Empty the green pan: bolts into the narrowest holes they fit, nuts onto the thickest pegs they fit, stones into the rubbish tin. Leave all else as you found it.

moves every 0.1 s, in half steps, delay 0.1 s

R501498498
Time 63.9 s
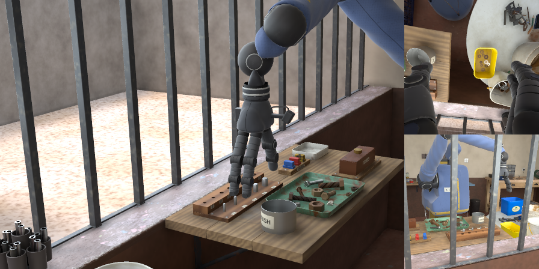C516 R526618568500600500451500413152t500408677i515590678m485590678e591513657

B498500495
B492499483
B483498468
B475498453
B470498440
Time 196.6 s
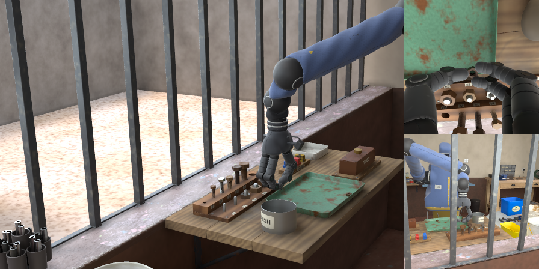C516 R547663665501600500433500426007t500483658i515515660m485510660e652542688

R383500463501454503500e406520408
R388500466501458503500e411524406
R412504472501466503500
R439504480501476503500
R470502493501488503500
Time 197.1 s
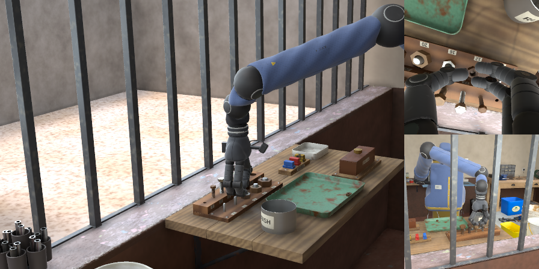C516 R520664657501600499464500407007t500483658i515515660m485510660e629547664

R492498498
Rt500502500i500497499
R503496499501500503500
Rt500502499
Rm500498499
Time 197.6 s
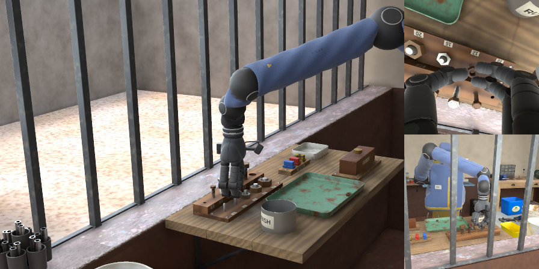C516 R517664657500600500467500406008t500482659i515515660m485510660e626548661

hold
hold
R504498500
hold
hold
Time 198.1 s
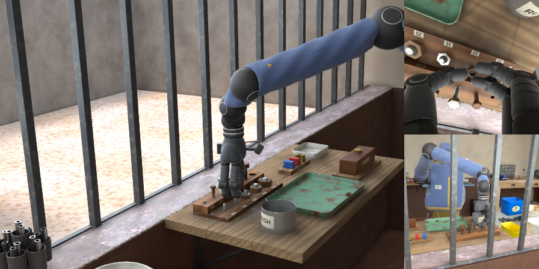C516 R517664657500600500467500406008t500482659i515515660m485510660e627548661

hold
R502500501
R500504504
R500506504
R499506502
R501506498
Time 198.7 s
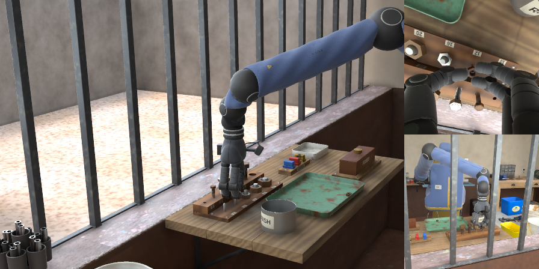C516 R517665658500600500467500406008t500482659i515515660m485510660e627549662

R501506498
R501506498
R501506498
R501508498
R503508499
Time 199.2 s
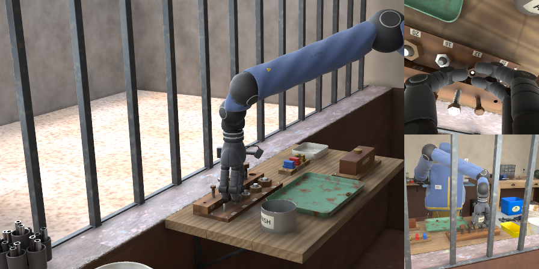C516 R517668658500600500467500406008t500482659i515515660m485510660e626550662

R503506499
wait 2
R501498498
hold
Rt500501499i500498499m500499499
Rt500499500i500499500m500499500
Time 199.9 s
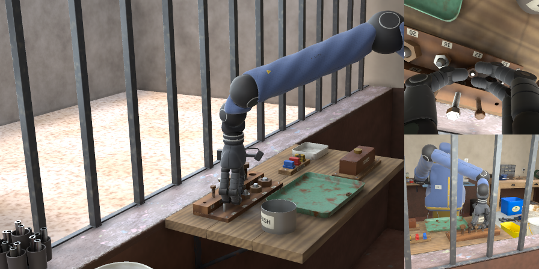C516 R517669658500600500467500406008t500482659i515515660m485510660e626551663

Rt500498500i500502500m500502500
Rt500497500i500503500m500503500
Ri500503500m500503500
Rt500501500i500501500m500506500
hold
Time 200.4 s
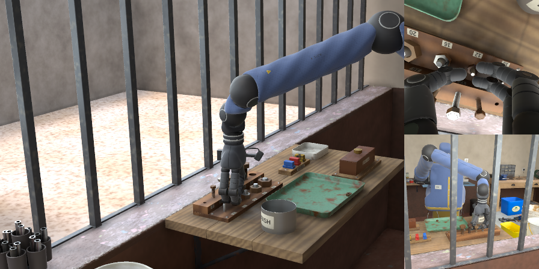C516 R517669658500600500467500406014t500479659i515518660m485513660e626551663

hold
hold
hold
R522480501500506500500
R547464504500512500500t500497500i500503500m500504500
R584456508500520500500t500488500i500512500m500512500e564458556
